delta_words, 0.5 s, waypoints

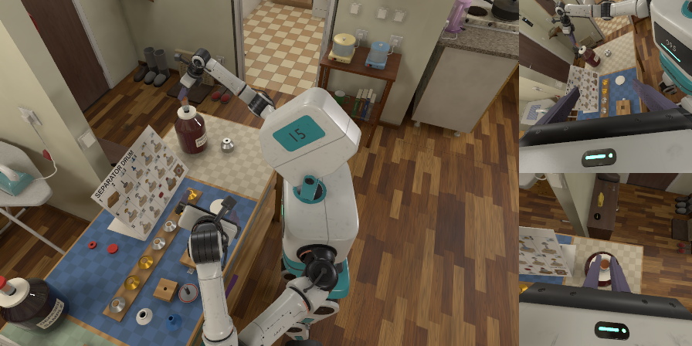R -359 938 1228, -48 86 20, 38 0 93, 21. L -139 753 500, -12 61 78, 88 43 -20, 128. Camera 1269, 0 77 63, 100 0 0

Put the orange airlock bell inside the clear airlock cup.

R near 1 open 13 L right 0
